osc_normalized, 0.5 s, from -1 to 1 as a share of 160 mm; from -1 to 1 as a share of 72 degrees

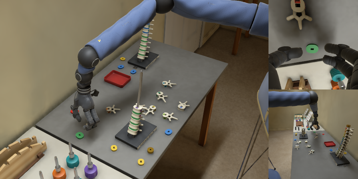R 953 -23 61, 7 15 -99, -76 65 4, 46, tips 0 -35 159, 15 34 160, -15 33 161. Base. Camera 597 1093 1183, 8 -78 -62, -99 -11 0

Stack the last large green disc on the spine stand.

[0.081, 0.078, -0.050, -0.013, 0.007, -0.009, 0.39, 0.000, 0.000, 0.000, 0.000, 0.000, 0.000, 0.000, 0.000, 0.000, 0.000, 0.000, 0.000]
